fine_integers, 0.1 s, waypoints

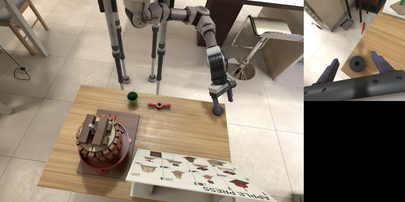R 653 392 821, 57 32 -76, 49 -87 0, 84. Base. Camera 995 -36 1504, -49 9 -86, 11 99 4
65273,39183,82112,-26973,-7071,-10016,8431,0,0,0

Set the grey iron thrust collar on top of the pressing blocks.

65124,39116,80328,-26964,-7075,-10016,8431,24,-52,0
